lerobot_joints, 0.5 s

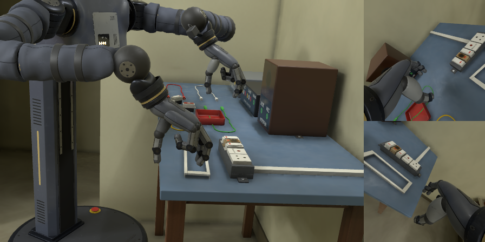R joints 58 65 -57 92 85 -57 -13, 580 -352 71, 0 0 -100, 84 54 0, 73, tips 15 3 125, 24 90 126, 6 91 125, -10 40 66, -22 39 60. L joints 85 20 -82 109 51 -103 96, 520 27 142, -1 0 -100, -97 -25 1, 62, tips 15 -8 124, 24 -85 125, 6 -85 125, -10 -40 66, -22 -39 60. Torso joints 605. Base. Camera 933 -1065 391, -42 86 -29, 89 46 6
{"right_j1.pos": 57.7, "right_j2.pos": 65.4, "right_j3.pos": -57.0, "right_j4.pos": 91.6, "right_j5.pos": 84.6, "right_j6.pos": -56.9, "right_j7.pos": -12.6, "right_grip.pos": 76, "right_thumb_x.pos": 15.0, "right_thumb_y.pos": 2.6, "right_thumb_z.pos": 124.8, "right_index_x.pos": 23.7, "right_index_y.pos": 90.3, "right_index_z.pos": 125.5, "right_middle_x.pos": 5.9, "right_middle_y.pos": 91.3, "right_middle_z.pos": 125.3, "right_ring_x.pos": -9.9, "right_ring_y.pos": 40.5, "right_ring_z.pos": 65.6, "right_little_x.pos": -21.6, "right_little_y.pos": 38.9, "right_little_z.pos": 59.7, "left_j1.pos": 84.9, "left_j2.pos": 20.4, "left_j3.pos": -82.3, "left_j4.pos": 108.8, "left_j5.pos": 50.8, "left_j6.pos": -103.3, "left_j7.pos": 95.7, "left_grip.pos": 64, "left_thumb_x.pos": 15.2, "left_thumb_y.pos": -8.3, "left_thumb_z.pos": 124.4, "left_index_x.pos": 23.7, "left_index_y.pos": -85.2, "left_index_z.pos": 125.4, "left_middle_x.pos": 5.8, "left_middle_y.pos": -85.1, "left_middle_z.pos": 125.3, "left_ring_x.pos": -10.0, "left_ring_y.pos": -40.2, "left_ring_z.pos": 66.2, "left_little_x.pos": -21.7, "left_little_y.pos": -39.2, "left_little_z.pos": 59.6, "t1.pos": 605.1, "forward.pos": 0.0, "left.pos": 0.0, "turn_left.pos": 0.0}

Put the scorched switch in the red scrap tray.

{"right_j1.pos": 57.5, "right_j2.pos": 65.4, "right_j3.pos": -57.0, "right_j4.pos": 91.6, "right_j5.pos": 84.6, "right_j6.pos": -56.7, "right_j7.pos": -12.7, "right_grip.pos": 76, "right_thumb_x.pos": 14.8, "right_thumb_y.pos": 2.2, "right_thumb_z.pos": 124.8, "right_index_x.pos": 23.7, "right_index_y.pos": 91.0, "right_index_z.pos": 125.5, "right_middle_x.pos": 5.8, "right_middle_y.pos": 91.7, "right_middle_z.pos": 125.2, "right_ring_x.pos": -9.9, "right_ring_y.pos": 40.6, "right_ring_z.pos": 65.8, "right_little_x.pos": -21.4, "right_little_y.pos": 38.8, "right_little_z.pos": 59.7, "left_j1.pos": 83.5, "left_j2.pos": -0.8, "left_j3.pos": -86.7, "left_j4.pos": 77.2, "left_j5.pos": 46.8, "left_j6.pos": -100.1, "left_j7.pos": 100.4, "left_grip.pos": 54, "left_thumb_x.pos": 15.2, "left_thumb_y.pos": -12.0, "left_thumb_z.pos": 124.4, "left_index_x.pos": 23.8, "left_index_y.pos": -82.8, "left_index_z.pos": 125.4, "left_middle_x.pos": 5.8, "left_middle_y.pos": -81.6, "left_middle_z.pos": 125.4, "left_ring_x.pos": -10.0, "left_ring_y.pos": -40.2, "left_ring_z.pos": 66.6, "left_little_x.pos": -21.5, "left_little_y.pos": -39.2, "left_little_z.pos": 59.4, "t1.pos": 607.2, "forward.pos": 0.0, "left.pos": 0.0, "turn_left.pos": 0.0}
